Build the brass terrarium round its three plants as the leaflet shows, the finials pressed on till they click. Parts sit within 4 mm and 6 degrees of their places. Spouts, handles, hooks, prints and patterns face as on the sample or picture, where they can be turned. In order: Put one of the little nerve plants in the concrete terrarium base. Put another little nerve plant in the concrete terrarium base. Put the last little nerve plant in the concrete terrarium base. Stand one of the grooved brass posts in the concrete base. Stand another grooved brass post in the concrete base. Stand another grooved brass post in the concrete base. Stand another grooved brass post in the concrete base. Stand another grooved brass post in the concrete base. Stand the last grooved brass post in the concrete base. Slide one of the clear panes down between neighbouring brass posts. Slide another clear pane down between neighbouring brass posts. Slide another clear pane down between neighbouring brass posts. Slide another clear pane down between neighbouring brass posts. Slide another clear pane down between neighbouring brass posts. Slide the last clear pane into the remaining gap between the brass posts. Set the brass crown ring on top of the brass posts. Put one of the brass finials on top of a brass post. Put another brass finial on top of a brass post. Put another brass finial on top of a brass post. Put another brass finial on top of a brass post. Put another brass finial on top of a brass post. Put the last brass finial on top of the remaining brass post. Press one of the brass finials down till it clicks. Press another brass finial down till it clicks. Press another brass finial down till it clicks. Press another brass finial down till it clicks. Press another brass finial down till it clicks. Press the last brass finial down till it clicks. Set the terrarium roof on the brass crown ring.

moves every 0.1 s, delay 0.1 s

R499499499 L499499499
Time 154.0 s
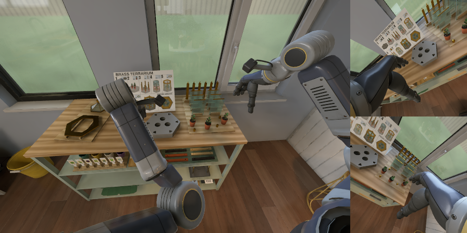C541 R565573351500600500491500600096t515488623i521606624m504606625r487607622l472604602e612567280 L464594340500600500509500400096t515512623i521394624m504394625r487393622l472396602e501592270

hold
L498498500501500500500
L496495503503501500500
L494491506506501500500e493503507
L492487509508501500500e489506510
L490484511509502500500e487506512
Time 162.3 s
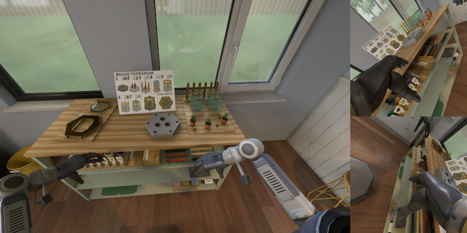C541 R537650314500600500401500517096t515488623i521606624m504606625r487607622l472604602e599619248 L401648319519594528446534423096t515512623i521394624m504394625r487393622l472396602e414632227

hold
hold
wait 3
R501499498
hold
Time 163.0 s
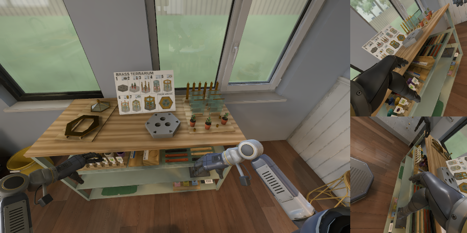C541 R537650314500600500401500517096t515488623i521606624m504606625r487607622l472604602e598619248 L401648319519594528446534423096t515512623i521394624m504394625r487393622l472396602e414632227

R500499499
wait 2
L500499499
R500497499e501496500 L500496499e500497500
R500491499e501491500 L500491499e500491500
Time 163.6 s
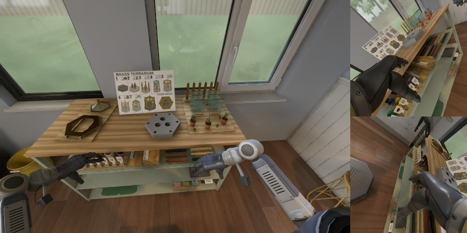C541 R537650314500600500401500517096t515488623i521606624m504606625r487607622l472604602e599619248 L401648319519594528446534423096t515512623i521394624m504394625r487393622l472396602e414632227

R500485499e500485500 L500485499e500485500
R501480499e500481501 L500480499e500481500
R500475499e501478502 L500475499e498479500
R500474499e501478502 L500474499e498478500
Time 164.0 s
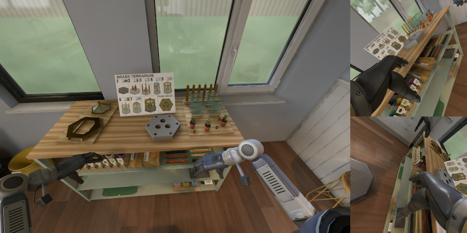C541 R537649314500600500401500517096t515488623i521606624m504606625r487607622l472604602e599618248 L400647319519594528446534423096t515512623i521394624m504394625r487393622l472396602e414631227

R500476499e501478502 L501476499e499478500
R500479499e500479501 L501478499e500479500
R500479499e500479500 L500479499e500479500
R501479499e500479500 L500479499e500479500
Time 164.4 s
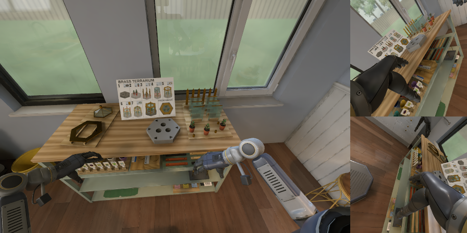C541 R537648314500600500401500517096t515488623i521606624m504606625r487607622l472604602e599618249 L401646319519594528446534423096t515512623i521394624m504394625r487393622l472396602e414630227

R501479499e500479500 L500479499e500479500
R500479499e500479500 L500479499e500479500
R500479499e500479500 L500479499e500479500
R500479499e500479501 L500478499e500479500
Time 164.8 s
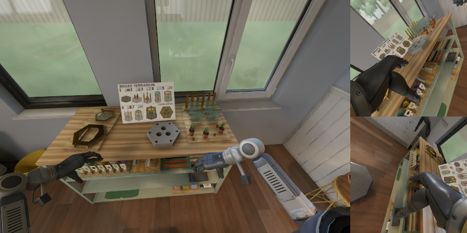C541 R537648314500600500401500517096t515488623i521606624m504606625r487607622l472604602e599618249 L400646319519594528446534423096t515512623i521394624m504394625r487393622l472396602e414630227

R500480499e500479500 L501479499e500479500
R500479499e500479501 L501479499e500479500
R501479499e500479501 L500479499e500479500
R501479499e500479500 L500479499e500479501
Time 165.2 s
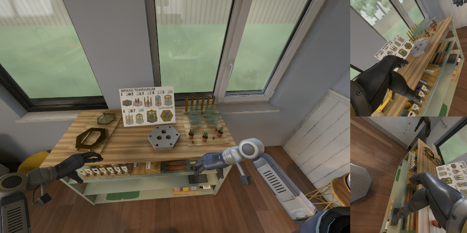C541 R537648314500600500401500517096t515488623i521606624m504606625r487607622l472604602e599618249 L401646319519594528446534423096t515512623i521394624m504394625r487393622l472396602e414630226

R500481499e499480499 L500481499e501479500
R500486499e498482498 L500486499e502481500
R500493499e499489499 L500493499e501489500
hold
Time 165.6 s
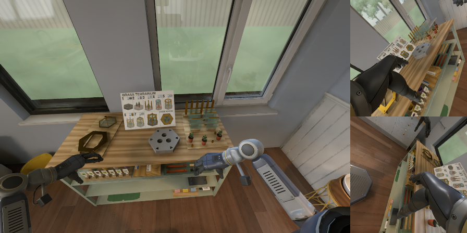C541 R537650314500600500401500517096t515488623i521606624m504606625r487607622l472604602e599619248 L400648319519594528446534423096t515512623i521394624m504394625r487393622l472396602e415632226

hold
hold
hold
hold
B504496502
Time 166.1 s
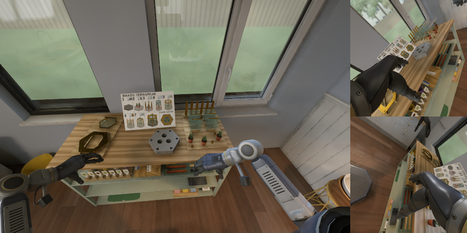C541 R537650314500600500401500517096t515488623i521606624m504606625r487607622l472604602e599619248 L400648319519594528446534423096t515512623i521394624m504394625r487393622l472396602e415632226

B512490507
L502499501 B521483512
B529476515
B537470519
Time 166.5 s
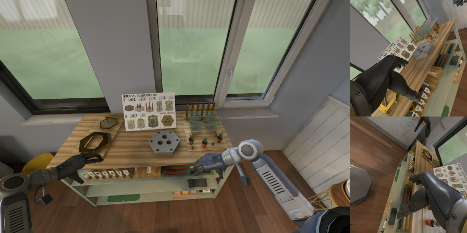C541 R537650314500600500401500517096t515488623i521606624m504606625r487607622l472604602e601619253 L401648320520594528446534423096t515512623i521394624m504394625r487393622l472396602e417632230

B543466522
B547463525
B549460527
B551459528
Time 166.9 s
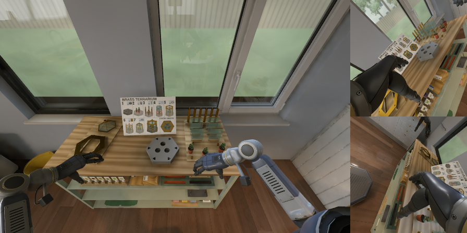C541 R537650314500600500402500517096t515488623i521606624m504606625r487607622l472604602e598619248 L401648319519594528446534423096t515512623i521394624m504394625r487393622l472396602e414632227

B551459527
B550460526
B547462525
B543466523
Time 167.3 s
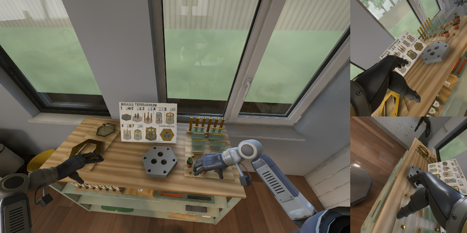C541 R537650314500600500401500517096t515488623i521606624m504606625r487607622l472604602e598619248 L400648319519594528446534423096t515512623i521394624m504394625r487393622l472396602e414632226

B537471520
B530476517
B522482512
B514488507
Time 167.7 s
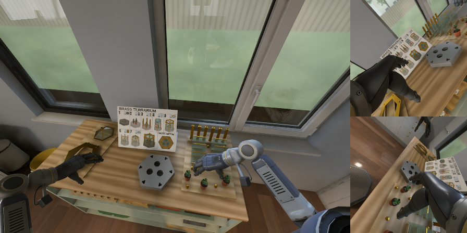C541 R536650313500600500401500517096t515488623i521606624m504606625r487607622l472604602e599619248 L400648318519594528446534423096t515512623i521394624m504394625r487393622l472396602e415632226

hold
hold
hold
hold
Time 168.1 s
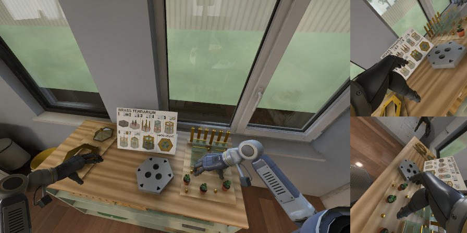C541 R537650313500600500401500517096t515488623i521606624m504606625r487607622l472604602e598619247 L400647318519594528446534423096t515512623i521394624m504394625r487393622l472396602e414632226

hold
hold
hold
hold
